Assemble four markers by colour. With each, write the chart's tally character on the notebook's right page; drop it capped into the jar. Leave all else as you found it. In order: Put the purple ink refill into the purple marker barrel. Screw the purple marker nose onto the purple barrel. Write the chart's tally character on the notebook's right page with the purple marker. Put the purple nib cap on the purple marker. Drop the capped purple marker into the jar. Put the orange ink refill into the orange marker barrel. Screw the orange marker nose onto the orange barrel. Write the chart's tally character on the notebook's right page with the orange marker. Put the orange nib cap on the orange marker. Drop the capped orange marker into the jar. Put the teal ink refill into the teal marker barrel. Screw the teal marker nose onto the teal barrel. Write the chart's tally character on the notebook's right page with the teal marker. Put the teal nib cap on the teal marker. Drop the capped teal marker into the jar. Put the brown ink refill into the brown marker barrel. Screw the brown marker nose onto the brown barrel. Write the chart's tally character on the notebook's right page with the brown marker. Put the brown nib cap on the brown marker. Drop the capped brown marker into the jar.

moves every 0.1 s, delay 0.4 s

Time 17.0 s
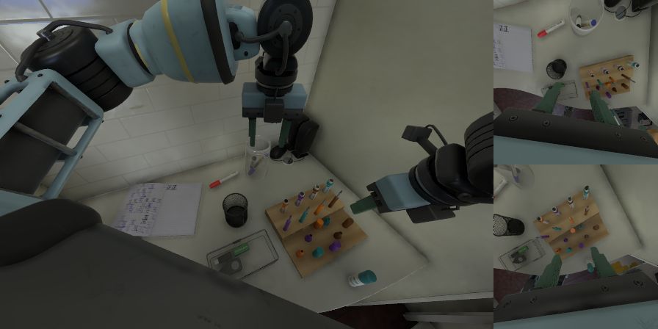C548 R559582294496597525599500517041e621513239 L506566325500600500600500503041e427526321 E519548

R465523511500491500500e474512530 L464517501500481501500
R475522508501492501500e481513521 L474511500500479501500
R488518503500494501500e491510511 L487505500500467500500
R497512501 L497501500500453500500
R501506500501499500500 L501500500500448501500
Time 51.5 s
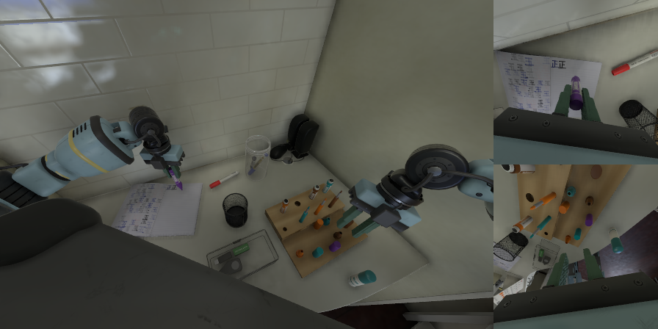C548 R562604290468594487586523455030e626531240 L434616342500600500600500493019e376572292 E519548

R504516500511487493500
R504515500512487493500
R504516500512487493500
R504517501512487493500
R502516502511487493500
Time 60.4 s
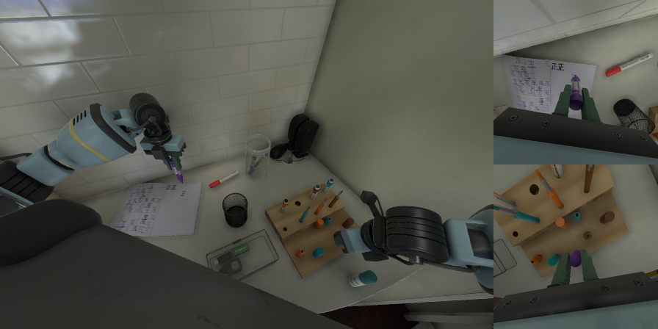C548 R566622289496597525599500514019e628539237 L437608345501600500600499493019e379569296 E519548

R493479502492512513500 L532471487494500482500
R493479502492511512500 L532472487494500482500
R493478503492511512500 L532470487494500482500
R493479502492512513500 L532471487493500482500
R493479502492512513500 L531471488493500482500
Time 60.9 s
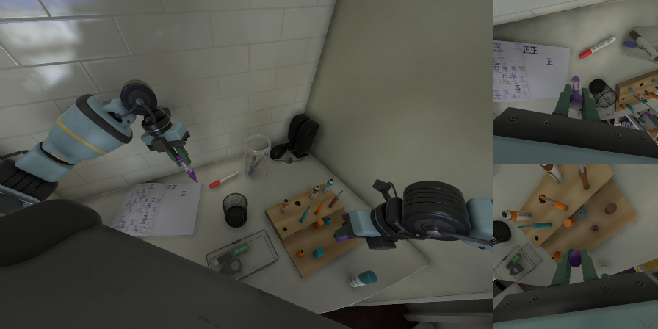C548 R563611290477596514597524491019e630535234 L453594338531595490595469495019e381570297 E519548

R493480503491512513500 L532471487494500482500
R492479503491512513500 L532472487494500482500
R492478503492512513500 L532474486494500482500
R493478503492512513500 L533475486494500482500
R493479503492512513500e502499494 L535476486494500482500
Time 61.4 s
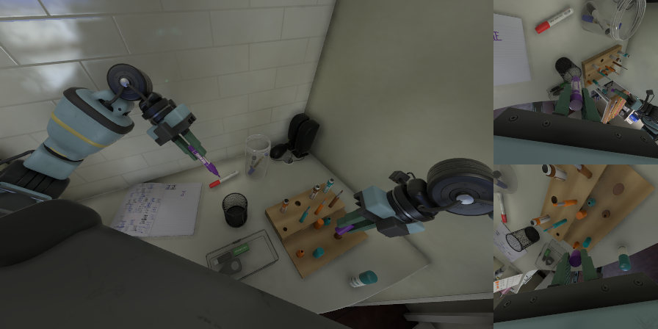C548 R559601292459591507586541469019e631534231 L468579332557580480581442500019e384572299 E519548

R493479503492512512500 L535477486493500482500
R494478504492512512500 L535479485493500482500
R494478504492511513500 L536480485494499482500
R493477504492511513500 L536480485494499482500
R493478504492512513500 L536480485494500482500
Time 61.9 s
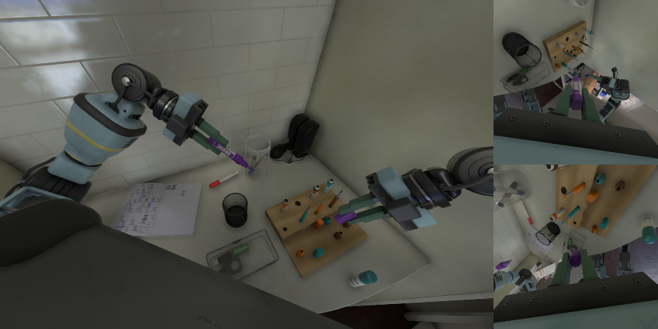C548 R555589293439579506564553444019e632536228 L487566324580554472557418508019e391579301 E519548

R494478504492512513500 L535480485494500482500
R494478504492512513500 L533481485494500483500
R494477505492512513500e502498493 L527485488495500486500
R494477505492512513500 L519489492496499490500
R494477505492512512500 L510494496498499494500
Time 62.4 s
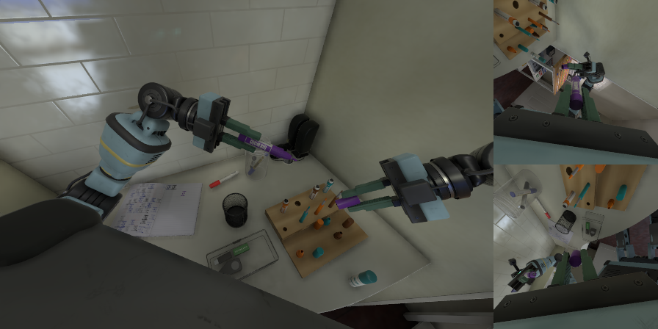C548 R552576296422562511532554423019e634537224 L508554315593517468524405519019e407593300 E519548

R494478504492512512500 L503498499
R495477505492512513500
R495477505492511513500
R495478505492511513500
R496478506492512513500
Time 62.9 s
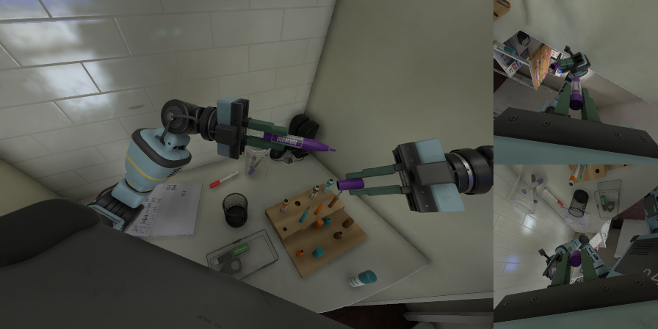C548 R549565298414546520504547412019e635537221 L517549311595500468508404525019e415599298 E519548

R497481505493510511500
R497486503495508508500
R498492502
hold
hold
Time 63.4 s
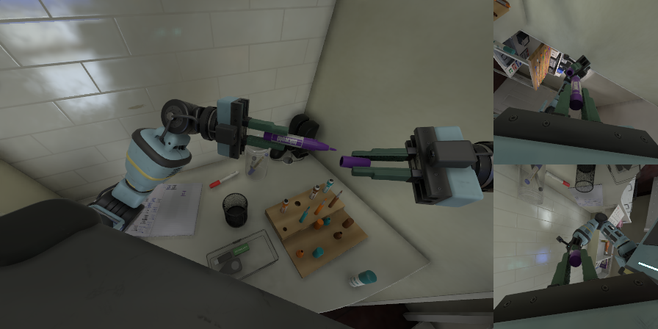C548 R546552301410529534475530408019e636537217 L517549311595500468508404525019e415599298 E519548

R500501500500500501500
hold
R501500500500500500500
hold
R500500500
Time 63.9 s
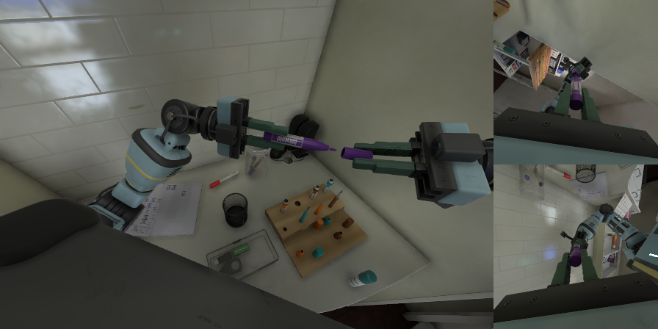C548 R546549302411525538468526409019e636537216 L517549311595500468508404525019e415599298 E519548

L501500499
L505500497
L510500494
L516500492500499500500
L519500493
L517500494
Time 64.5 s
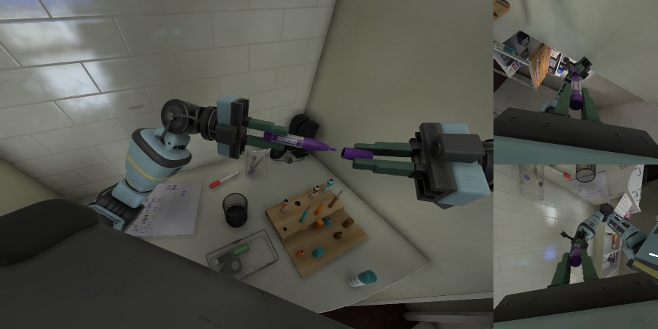C548 R546550302411525538468526409019e636537216 L517549311595500468508404525019e415599298 E519548

L514500496
L513500496
R500500500 L514500495
L513500495
L513500494
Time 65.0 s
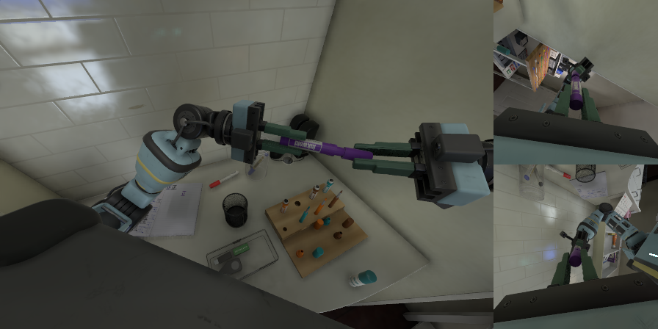C548 R546550302411525538468526409019e636537216 L525549308595500469508404525019e420599300 E519548

L511500495
L508500495
L501501497
L495501499
L494500501
